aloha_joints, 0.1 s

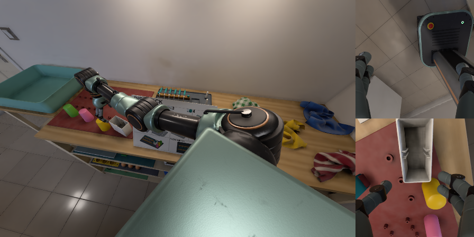R joints 63 -7 37 -3 -101 -94, 686 -167 993, 0 0 -100, -17 99 0, 72, tips 0 -45 146, 12 44 147, -12 44 147. L joints -50 14 133 12 -85 90, 147 261 787, -5 -4 -100, -16 -99 5, 126, tips 0 75 145, 12 -74 147, -12 -74 147. Torso joints 766. Base. Head -50 51. Camera 104 -56 1522, 40 -49 -78, -77 -64 0
[-0.872, 0.242, 2.324, 0.201, -1.483, 1.575, 1.00, 0.000, 0.075, 0.145, 0.012, -0.074, 0.147, -0.012, -0.074, 0.147, 1.107, -0.117, 0.648, -0.053, -1.755, -1.647, 0.57, 0.000, -0.045, 0.146, 0.012, 0.044, 0.147, -0.012, 0.044, 0.147, 0.766, 0.000, 0.000, 0.000, -0.879, 0.889]

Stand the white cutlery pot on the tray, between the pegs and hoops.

[-0.873, 0.244, 2.324, 0.202, -1.481, 1.576, 1.00, 0.000, 0.075, 0.145, 0.012, -0.074, 0.147, -0.012, -0.074, 0.147, 1.106, -0.117, 0.649, -0.054, -1.756, -1.647, 0.57, 0.000, -0.045, 0.146, 0.012, 0.044, 0.147, -0.012, 0.044, 0.147, 0.766, 0.000, 0.000, 0.000, -0.878, 0.889]
